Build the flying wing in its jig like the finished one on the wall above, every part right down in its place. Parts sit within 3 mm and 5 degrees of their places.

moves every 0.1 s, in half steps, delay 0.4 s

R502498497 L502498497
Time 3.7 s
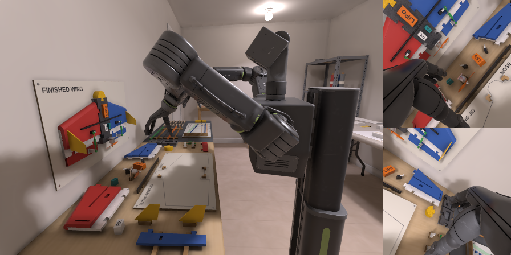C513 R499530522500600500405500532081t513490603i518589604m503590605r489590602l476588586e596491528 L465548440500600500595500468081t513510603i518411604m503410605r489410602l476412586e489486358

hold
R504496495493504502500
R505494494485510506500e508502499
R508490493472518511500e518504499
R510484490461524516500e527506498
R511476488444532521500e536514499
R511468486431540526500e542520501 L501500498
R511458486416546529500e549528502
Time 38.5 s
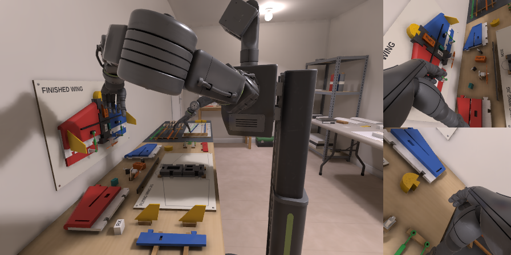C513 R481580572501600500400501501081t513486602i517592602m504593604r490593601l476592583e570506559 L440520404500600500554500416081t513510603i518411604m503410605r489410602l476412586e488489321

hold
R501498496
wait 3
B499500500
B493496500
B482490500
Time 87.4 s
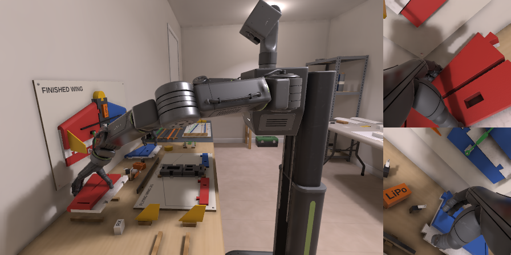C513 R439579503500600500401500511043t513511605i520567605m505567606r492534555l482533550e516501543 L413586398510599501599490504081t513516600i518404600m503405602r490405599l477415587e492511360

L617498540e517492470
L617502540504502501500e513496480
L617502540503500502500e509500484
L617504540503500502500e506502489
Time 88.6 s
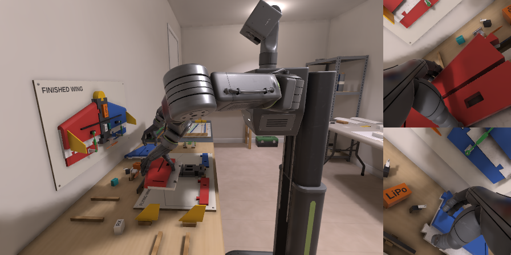C513 R439579503500600500401500511043t513511605i520567605m505567606r492534555l482533550e516502543 L468579417505600506600495504081t513516600i518405600m503405602r490405599l477414587e499503346

L533550510e487526528
L518540503
L509524502
L503510500
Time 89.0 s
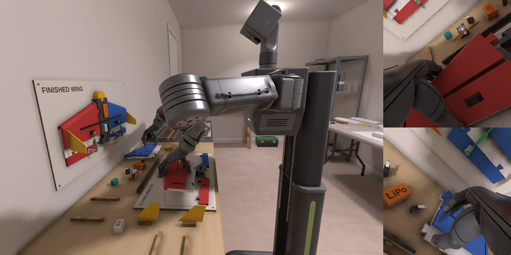C513 R439579503500600500401500511043t513511605i520567605m505567606r492534555l482533550e516502543 L482585422504600506600496503081t513515600i518405600m503405602r490405599l477414587e496508351

hold
hold
hold
hold
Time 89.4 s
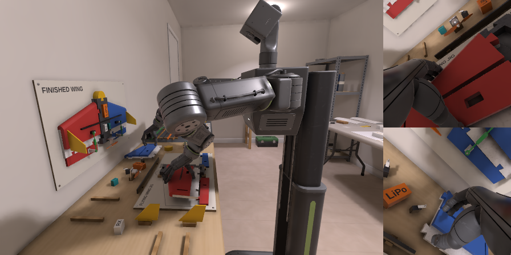C513 R439579503500600500401500511043t513511605i520567605m505567606r492534555l482533550e516502543 L485591423503600507600496503081t513515600i518405600m503405602r490405599l477414587e494512355

hold
L501500498
L498500499
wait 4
L506500499502500501500t500499500i500504502r500499500
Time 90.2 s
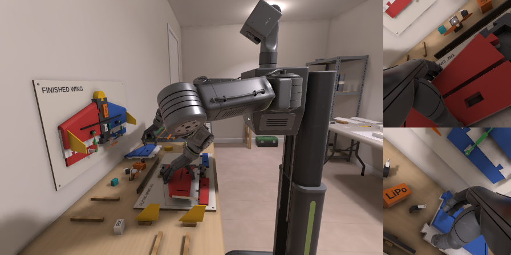C513 R439579503500600500401500511043t513511605i520567605m505567606r492534555l482533550e516502543 L485592423503600507600496503081t513515600i518405601m503405602r490405599l477413586e494512355

L506502499503500502500
L508504499504500505500t499500500
L506506499i500503501m500499500
L506510499
L504512501499500504500t501500500
hold
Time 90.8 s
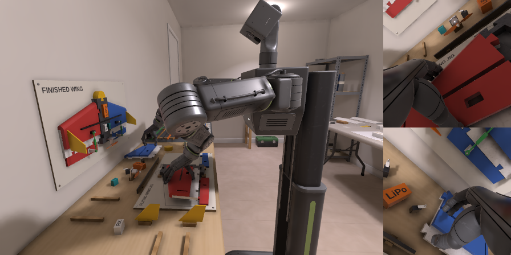C513 R439579503500600500401500511043t513511605i520567605m505567606r492534555l482533550e516502543 L485592423503600508600497503081t513515600i518405601m503405602r490404599l477413586e494512355

hold
hold
hold
L501502498499498502500
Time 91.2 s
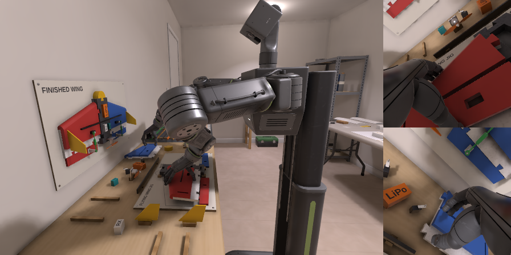C513 R439579503500600500401500511043t513511605i520567605m505567606r492534555l482533550e516502543 L485593423501600508600499503081t512517600i518405601m503405602r490404599l477413586e495514355

L500504497
L500508497498498503500
L501510498
L503508500
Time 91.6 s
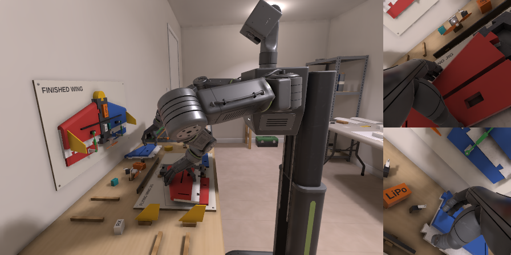C513 R439579503500600500401500511043t513511605i520567605m505567606r492534555l482533550e516502543 L486594423500600508600500503081t513517600i518406601m503405602r490404599l477413586e494515355

hold
hold
hold
L500496500
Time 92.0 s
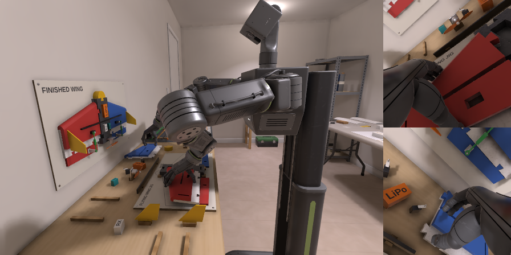C513 R439579503500600500401500511043t513511605i520567605m505567606r492534555l482533550e516502543 L485596423498600507600501504081t513517599i518406601m503405602r490404599l477413586e494516356

L500494500
L501492498
hold
L503496500
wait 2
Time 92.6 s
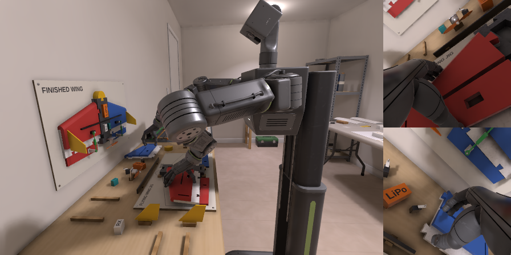C513 R439579503500600500401500511043t513511605i520567605m505567606r492534555l482533550e516502543 L485595423498600507600501504081t513517599i518405601m503405602r490404599l477413586e494516356

L502500501500502503500
L502502501
L503504500503502502500
L501506498
hold
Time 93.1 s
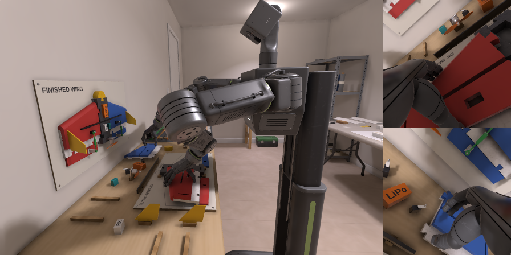C513 R439579503500600500401500511043t513511605i520567605m505567606r492534555l482533550e516502543 L485595423498600507600502504081t513517599i518405601m503405602r490404599l477413586e494516356

L501502498502500501500t499499501
hold
hold
hold
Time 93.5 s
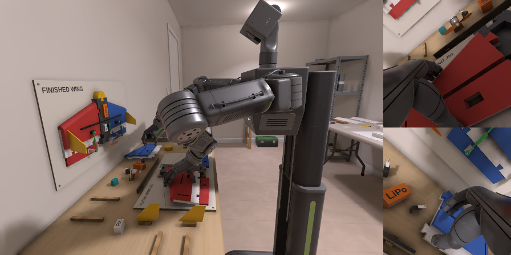C513 R439579503500600500401500511043t513511605i520567605m505567606r492534555l482533550e516502543 L485596423497600508600503503081t513517599i518405601m503405602r490404599l477413586e494517356

hold
L502502501t500499500i500501501
L499504502t501500500i499500500l500499500e495494506
L497506500t500501499i500499499m500499499r500499499e496496505
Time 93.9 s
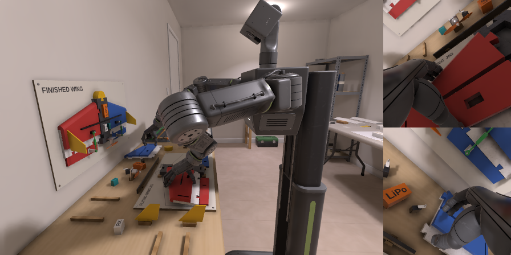C513 R439579503500600500401500511043t513511605i520567605m505567606r492534555l482533550e516502543 L485596423497600509600503503081t512518600i518405601m503405602r490404599l477413586e495517355

L496506499t500502499i500499499m500498499r500498499l500499499
Lt499502498i501498498m500497498r500497498l500498499
Lt498503498i500497498m500496498r500496498l500497498
Lt501506495i500494496m500494496r500495496l500492495
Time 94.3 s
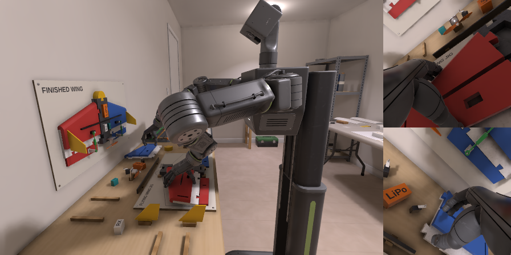C513 R439579503500600500401500511043t513511605i520567605m505567606r492534555l482533550e516502543 L485596423497600509600503503081t512518600i517404601m503405602r490404599l477413586e495517356

Lt499505496r500496497l500490492
Lt501502498i500497498l499490492
hold
L500500500t501500500r500499499l499497497
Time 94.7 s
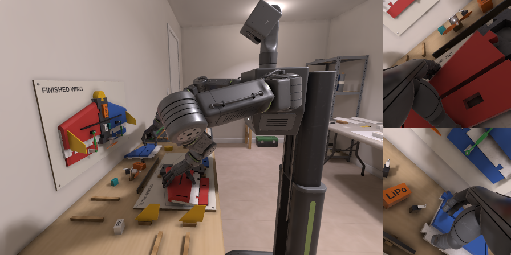C513 R439579503500600500401500511043t513511605i520567605m505567606r492534555l482533550e516502543 L484597423497600509600503503081t511521597i517401598m503401600r489400597l477411585e494517356

L498502499t501503498i500498498m500497497r500496498l499497497
L496504499t501505496i500495496m500494495r500494495l498495494
L496506499t501505496i500494495m500493495r500493495
L494506501
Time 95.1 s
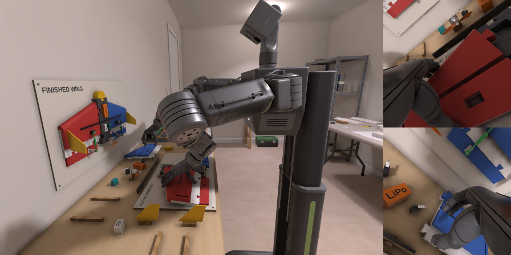C513 R439579503500600500401500511043t513511605i520567605m505567606r492534555l482533550e516502543 L484597423497600509600503503081t512525595i517397595m503397597r489397594l476401577e494517356

L497504500t500502497m500498498l499497496
hold
Lt500501498
hold
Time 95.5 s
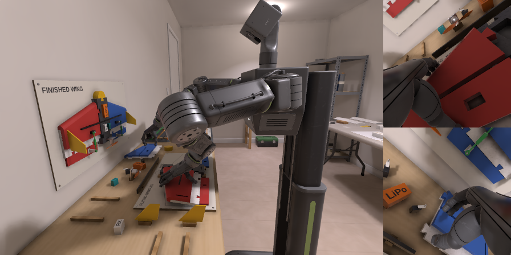C513 R439579503500600500401500511043t513511605i520567605m505567606r492534555l482533550e516502543 L483598423497600509600503503081t513530591i517392591m503391592r489391589l475398574e494517356

hold
hold
Lt500500501
hold
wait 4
